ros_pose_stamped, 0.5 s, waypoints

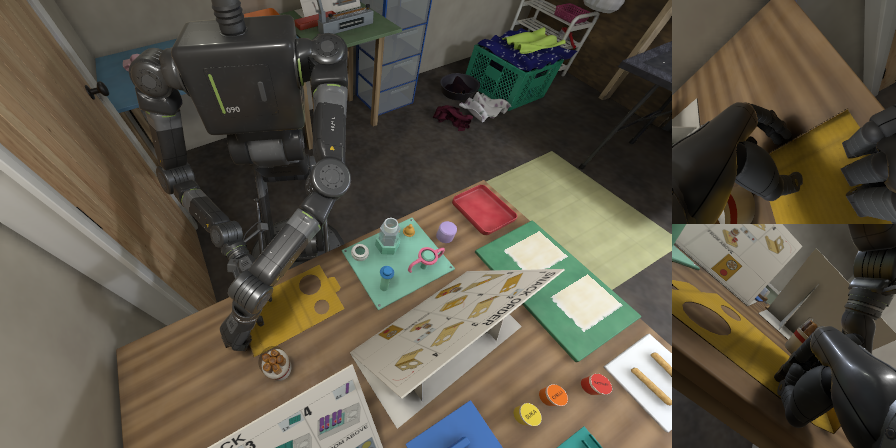R 464 1 9, 53 26 -81, 67 46 58, 0, tips 21 44 80, 17 50 125, 6 43 75, -10 40 67, -22 38 60. L 559 -37 25, -11 20 -97, -46 86 23, 46, tips 15 -16 124, 24 -77 126, 6 -77 125, -10 -40 66, -21 -39 60. Base. Camera 811 208 830, -58 0 -81, 6 100 -4
right_pose: {position: {x: 0.4637, y: 0.0014, z: 0.0093}, orientation: {x: 0.455, y: 0.835, z: 0.254, w: 0.177}}
right_gripper: {position: 0.0000}
right_thumb: {thumb_x: 0.0208, thumb_y: 0.0443, thumb_z: 0.0801}
right_index: {index_x: 0.0169, index_y: 0.0497, index_z: 0.1250}
right_middle: {middle_x: 0.0057, middle_y: 0.0431, middle_z: 0.0746}
right_ring: {ring_x: -0.0103, ring_y: 0.0401, ring_z: 0.0665}
right_little: {little_x: -0.0223, little_y: 0.0385, little_z: 0.0598}
left_pose: {position: {x: 0.5589, y: -0.0366, z: 0.0248}, orientation: {x: 0.239, y: -0.964, z: -0.110, w: 0.028}}
left_gripper: {position: 0.0458}
left_thumb: {thumb_x: 0.0151, thumb_y: -0.0162, thumb_z: 0.1240}
left_index: {index_x: 0.0239, index_y: -0.0765, index_z: 0.1256}
left_middle: {middle_x: 0.0064, middle_y: -0.0774, middle_z: 0.1254}
left_ring: {ring_x: -0.0097, ring_y: -0.0403, ring_z: 0.0662}
left_little: {little_x: -0.0209, little_y: -0.0395, little_z: 0.0595}
base: {forward: 0.0000, left: 0.0000, turn_left: 0.000}

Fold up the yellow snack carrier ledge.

right_pose: {position: {x: 0.4652, y: -0.0009, z: 0.0012}, orientation: {x: 0.457, y: 0.836, z: 0.247, w: 0.175}}
right_thumb: {thumb_x: 0.0212, thumb_y: 0.0438, thumb_z: 0.0804}
right_index: {index_x: 0.0158, index_y: 0.0514, index_z: 0.1252}
right_middle: {middle_x: 0.0057, middle_y: 0.0436, middle_z: 0.0752}
right_ring: {ring_x: -0.0103, ring_y: 0.0403, ring_z: 0.0666}
right_little: {little_x: -0.0223, little_y: 0.0385, little_z: 0.0597}
left_pose: {position: {x: 0.5546, y: -0.0260, z: 0.0316}, orientation: {x: 0.239, y: -0.964, z: -0.109, w: 0.028}}
left_gripper: {position: 0.0459}
left_thumb: {thumb_x: 0.0151, thumb_y: -0.0160, thumb_z: 0.1241}
left_index: {index_x: 0.0243, index_y: -0.0769, index_z: 0.1259}
left_ring: {ring_x: -0.0098, ring_y: -0.0403, ring_z: 0.0663}
left_little: {little_x: -0.0214, little_y: -0.0395, little_z: 0.0587}
